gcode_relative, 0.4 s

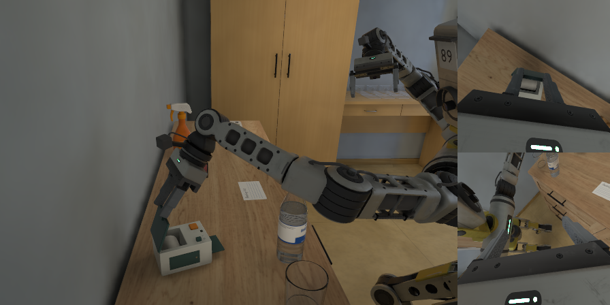R 320 -46 337, -35 65 -67, 94 25 -25, 110. L 500 638 155, 24 51 -82, 90 -43 0, 40. Camera -22 1011 537, 61 -69 -38, -75 -67 1

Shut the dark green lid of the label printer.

T2 G91 G1 X-16.4 Y-34.8 Z-29.1 A-0.8 B0.6 C0.0 S38.1
